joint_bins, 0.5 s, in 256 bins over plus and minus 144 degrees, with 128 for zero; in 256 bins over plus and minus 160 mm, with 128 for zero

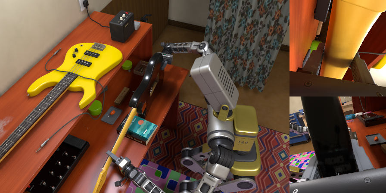R joints -50 106 15 61 24 102 65, 407 -442 182, 25 97 1, 97 -25 -1, 45. L joints 28 45 -39 97 -120 1 88, 595 172 81, 84 -53 4, 3 13 99, 45. Torso joints 221. Base. Camera 264 916 1368, 12 -67 -73, -99 -15 -3

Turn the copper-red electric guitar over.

130 127 127 129 128 127 131 81 129 128 132 130 128 137 129 82 128 128 128 128
